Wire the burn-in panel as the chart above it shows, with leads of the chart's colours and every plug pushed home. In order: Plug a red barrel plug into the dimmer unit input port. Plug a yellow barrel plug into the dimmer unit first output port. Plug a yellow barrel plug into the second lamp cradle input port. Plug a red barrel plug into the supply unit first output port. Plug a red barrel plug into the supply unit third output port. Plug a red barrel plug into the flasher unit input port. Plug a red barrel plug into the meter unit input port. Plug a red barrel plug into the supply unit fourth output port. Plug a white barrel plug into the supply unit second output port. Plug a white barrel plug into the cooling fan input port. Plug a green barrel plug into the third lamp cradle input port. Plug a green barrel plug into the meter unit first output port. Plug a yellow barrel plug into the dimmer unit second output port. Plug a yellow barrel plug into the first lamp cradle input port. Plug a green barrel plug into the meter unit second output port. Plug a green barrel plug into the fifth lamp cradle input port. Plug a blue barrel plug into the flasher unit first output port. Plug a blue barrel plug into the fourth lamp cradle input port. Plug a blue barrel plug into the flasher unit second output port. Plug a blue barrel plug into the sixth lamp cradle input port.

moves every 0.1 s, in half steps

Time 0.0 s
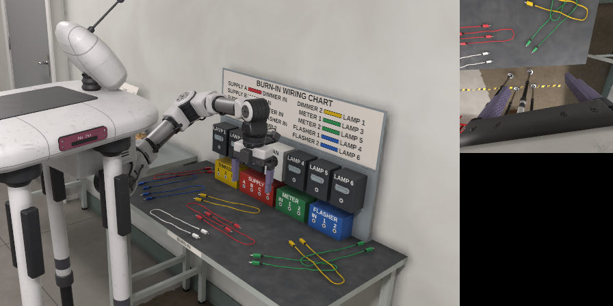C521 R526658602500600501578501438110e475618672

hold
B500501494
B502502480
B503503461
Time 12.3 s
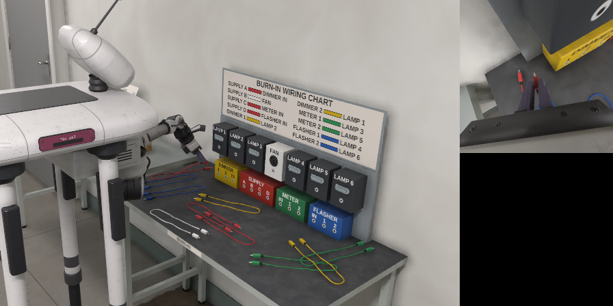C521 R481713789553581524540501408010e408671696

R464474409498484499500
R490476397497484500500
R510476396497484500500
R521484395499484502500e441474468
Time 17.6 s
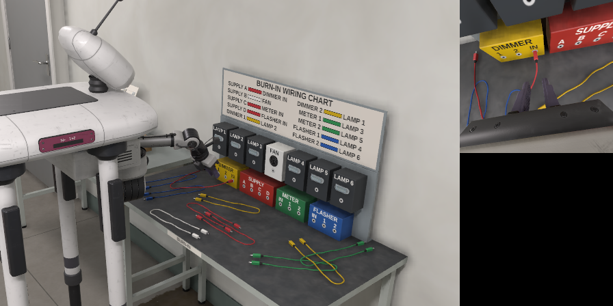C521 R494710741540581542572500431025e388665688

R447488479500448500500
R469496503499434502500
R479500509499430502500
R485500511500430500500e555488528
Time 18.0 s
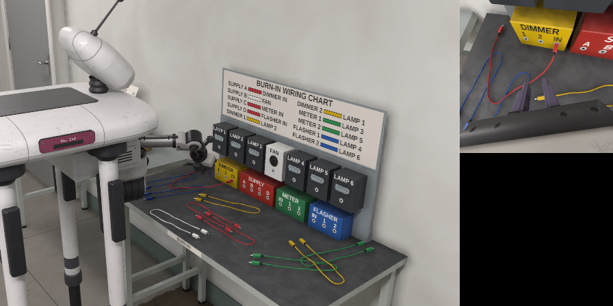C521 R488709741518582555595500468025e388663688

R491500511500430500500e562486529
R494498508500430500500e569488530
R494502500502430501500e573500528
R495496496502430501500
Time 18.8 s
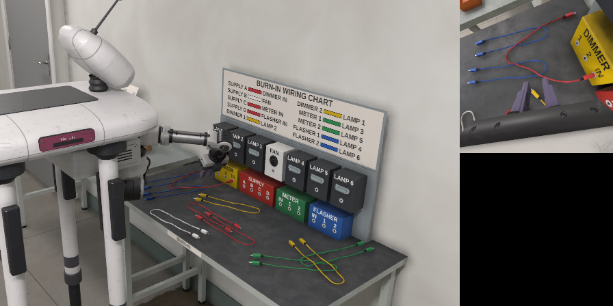C521 R486710739465582546580500560025e416655697

R510512469500432500500e588442501
R511522468500436500500e581456497
R511534468500442500500e569470496
R506540474500454500500e555486497
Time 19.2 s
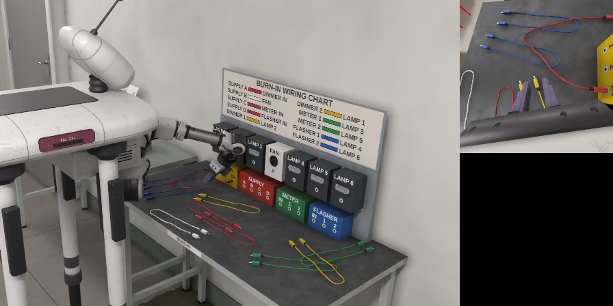C521 R489715732449581527547500588025e432645697

R500542482500468500500e537490497
R498530490500484500500e518494497
hold
R501502498
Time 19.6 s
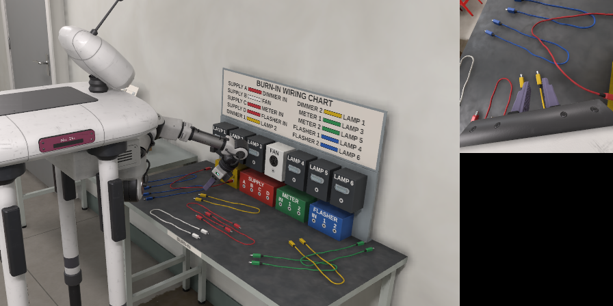C521 R488720731446581522538500593025e437644697

hold
R500502500500500500500
R496506502
R489522509500502500500
R484538513500504500500
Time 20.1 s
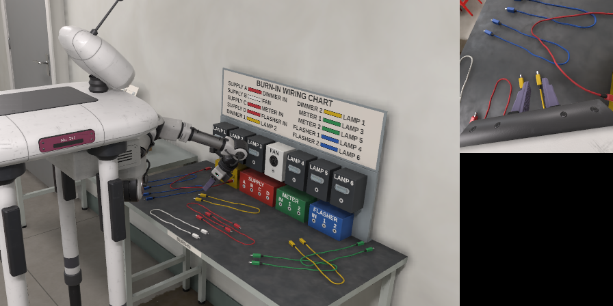C521 R488721731446581522538500592025e437645697

R487540510
R493530505
R496520502
R499512502
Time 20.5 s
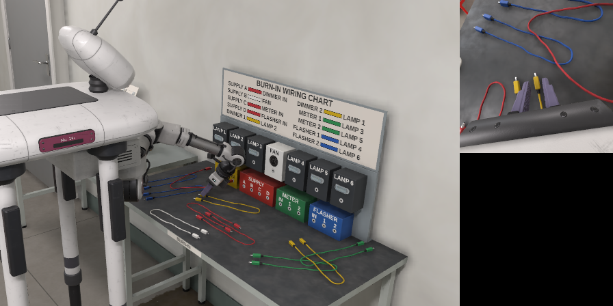C521 R486728732446581523539500592025e436649698

R500506500
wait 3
R500500500500500500475
hold
hold
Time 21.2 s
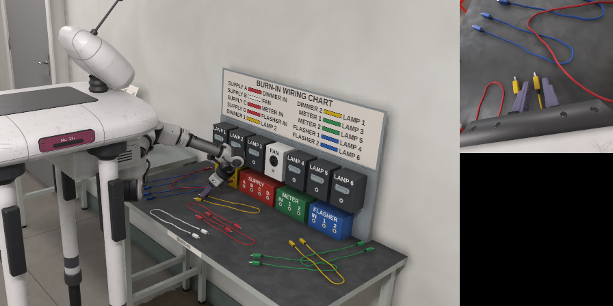C521 R486729732446581523539500592025e436649698

hold
hold
hold
hold
hold
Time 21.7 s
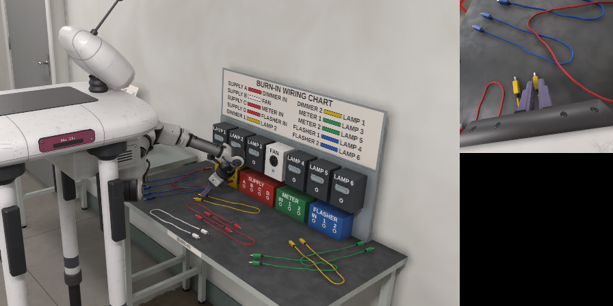C521 R486729732446581523539500592010e436649698

R499494502
R499472502500502500500e495476496
R496446507501508498500e487460494
R488422524501524498500e469444490
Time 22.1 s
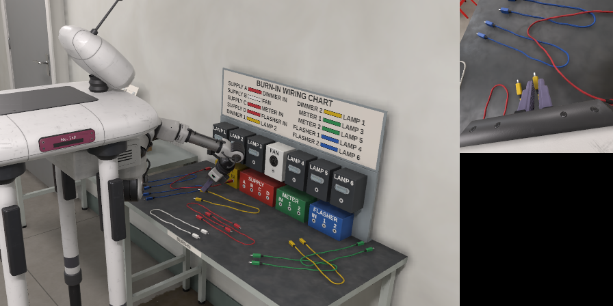C521 R485722733448581525543499590010e435645697

R476418537500542500500e445438485
R467428545499558502500e427438481
R463446547499568502500e405468482
R464466546500572500500e389500485
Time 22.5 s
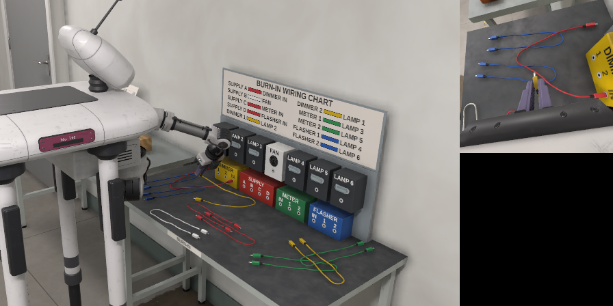C521 R479708742462581544576500565010e421635694

R468484544500574500500e385524484
R476494540500574500500e395520479
R485498537500574500500e407514474
R493498533500574500500e418506470
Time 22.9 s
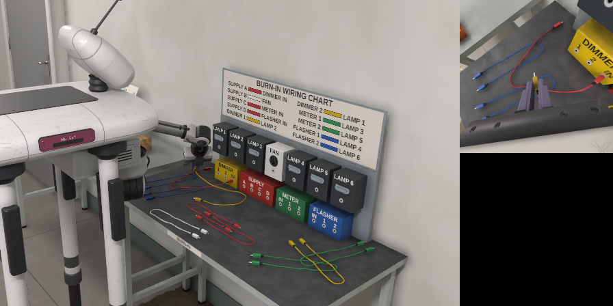C521 R474707750489581557598500519010e400638690

R497502531500574500500e428510471
R502506528500574500500e432516472
R502514523498574499500e438524474
R504524517498574499500e444530476
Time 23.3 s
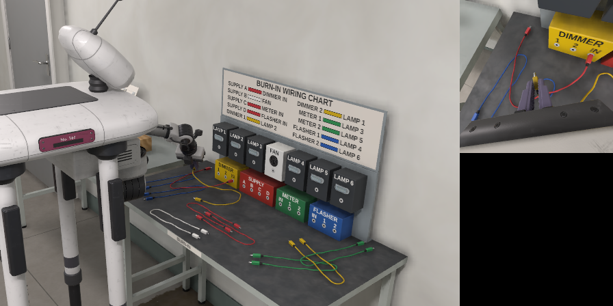C521 R475708755518581555595500469010e387641684

R506532515500574500500e460536485
R514544514500574500500e475548495
R525550523500566500500e497562510
R546546542500544500500e532560530
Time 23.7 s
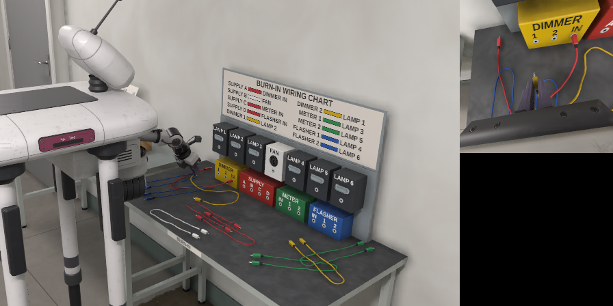C521 R478717759542581541570500429010e382650683

R561534552500522500500e562544542
R558524546e564524536
R540512534
R520502517
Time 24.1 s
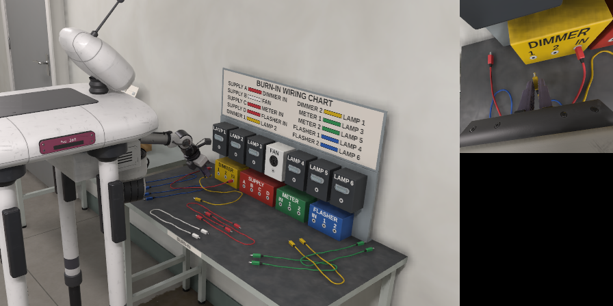C521 R488721768544581538566500425010e393657690

R506498505
hold
hold
R510500506505502494500
R522500514509502489500
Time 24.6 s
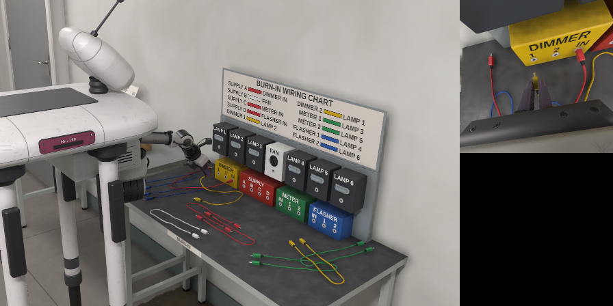C521 R489721768545580539566500425010e394658690

R526500516508500491500
R524498515
R520498517
R521500518
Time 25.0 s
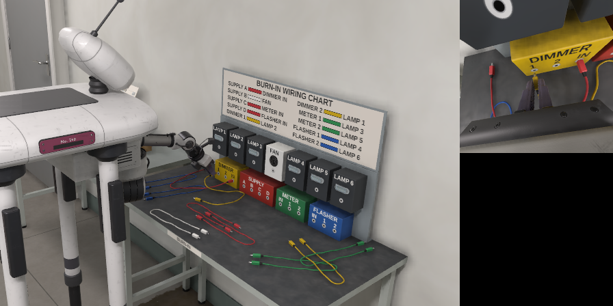C521 R494721772548577542566500425010e396661692

R523500519
R524498521e528502510
R526498522e526500509
hold
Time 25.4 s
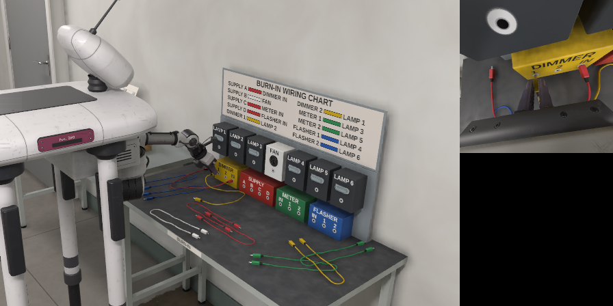C521 R495720774546579540566500425011e400660693

R514504512
R508502506
hold
hold
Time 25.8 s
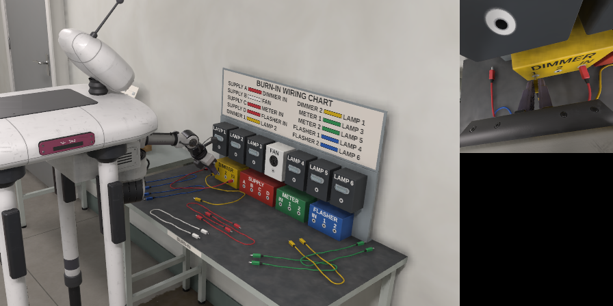C521 R496721774547578541566500425010e400660693

R495502493
R480502480
R467502474
R465498476e460492482
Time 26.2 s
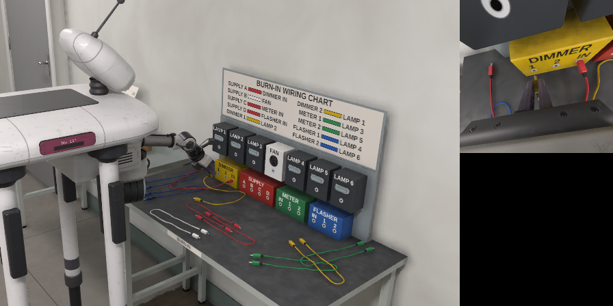C521 R492721771548577542566500425010e395660691

R471500481e472486487
R479502485e476490488
R486502491
hold
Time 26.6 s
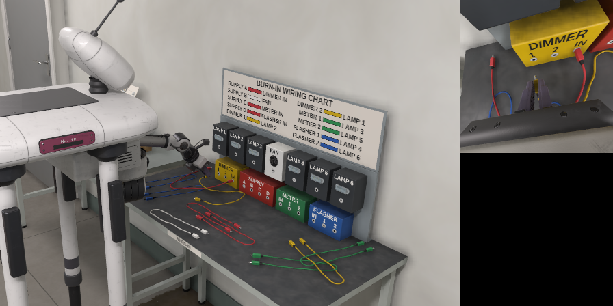C521 R488721768548577542566500425010e390659689

hold
hold
R519500511495500506500
R539500522491500511500
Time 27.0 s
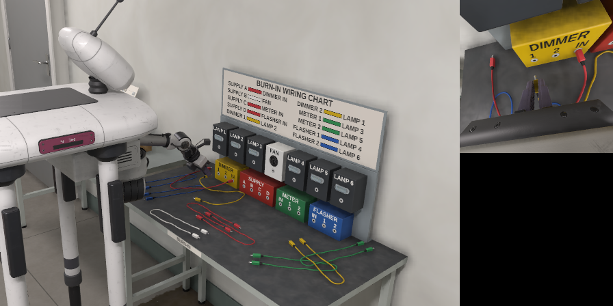C521 R490721769546579540566500425010e392659690

R542500525492500509500
R527500520
R519498518
R521498518
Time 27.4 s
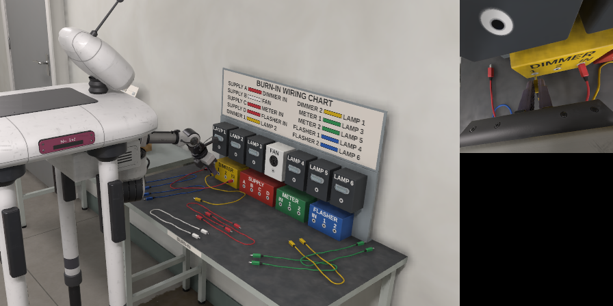C521 R495721773544581538566500425010e401660694

R524500521e531502510
R524500521e532500509
R521498518
hold
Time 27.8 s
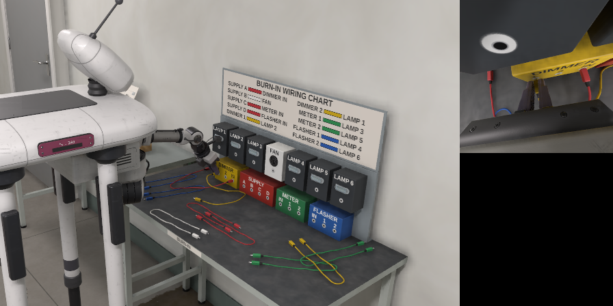C521 R497721775542583536566499425010e406660695

R514500512
R508500506
hold
R509500505
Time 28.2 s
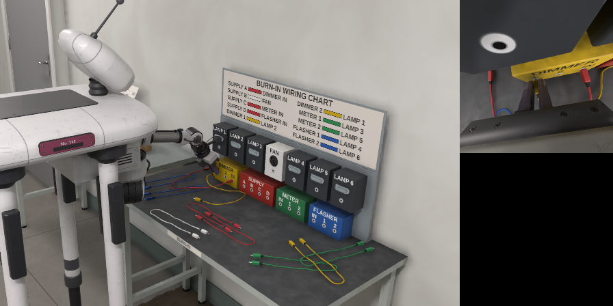C521 R497721775542582538566500425010e405659695

hold
hold
R500502500500500500500
hold
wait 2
